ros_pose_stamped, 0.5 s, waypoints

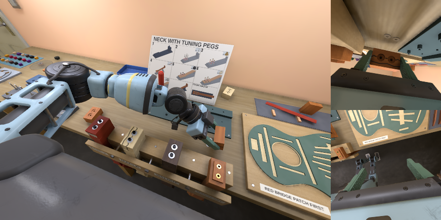R 291 -365 302, 0 0 -100, 0 -100 0, 110. L 458 -73 55, -1 -78 -62, 100 -1 0, 70. Base. Head 20 48. Camera 189 27 447, 63 23 -74, 34 -94 0
right_pose: {position: {x: 0.2912, y: -0.3652, z: 0.3019}, orientation: {x: 1.000, y: 0.000, z: 0.001, w: 0.000}}
right_gripper: {position: 0.1100}
left_pose: {position: {x: 0.4576, y: -0.0729, z: 0.0554}, orientation: {x: 0.641, y: 0.633, z: -0.310, w: 0.304}}
left_gripper: {position: 0.0699}
base: {forward: 0.0000, left: 0.0000, turn_left: 0.000}
head: {pan: 0.350, tilt: 0.839}

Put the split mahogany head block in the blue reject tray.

right_pose: {position: {x: 0.2911, y: -0.3652, z: 0.3023}, orientation: {x: 1.000, y: 0.000, z: 0.001, w: 0.000}}
left_pose: {position: {x: 0.4668, y: -0.0081, z: 0.1500}, orientation: {x: 0.717, y: 0.599, z: -0.253, w: 0.252}}
left_gripper: {position: 0.0598}
base: {forward: -0.0001, left: 0.0002, turn_left: 0.000}
head: {pan: 0.349, tilt: 0.839}
